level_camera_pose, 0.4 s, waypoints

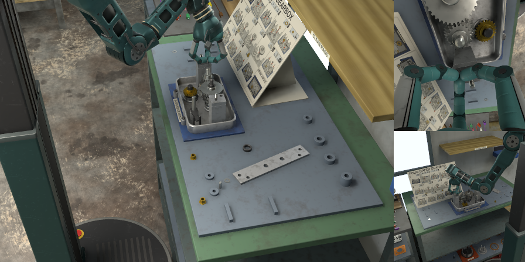R 25 954 1404, 0 100 2, -86 -1 51, 3, tips 0 -10 136, 9 5 135, -7 4 135. Base. Camera 1941, -1 66 75, 100 1 0
R506738601500600502414499551003t500500500i500500500m500500500 B500500500

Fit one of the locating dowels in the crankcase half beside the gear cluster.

R506738601500600500414500551004t500498500i501501500m499501500
